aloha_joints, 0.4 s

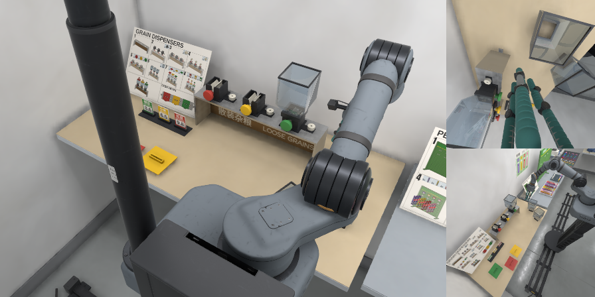R joints 31 -35 63 79 21 39 3, 674 38 256, 12 30 -95, -54 -78 -31, 31. Torso joints 980. Base. Camera -335 -183 1164, 60 40 -69, 54 -84 -1
[0.540, -0.609, 1.097, 1.376, 0.369, 0.683, 0.048, 0.24, 0.980, 0.000, 0.000, 0.000]

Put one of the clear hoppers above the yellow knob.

[0.496, -0.371, 1.337, 1.021, 0.148, 1.027, -0.188, 0.24, 0.980, 0.000, 0.000, 0.000]
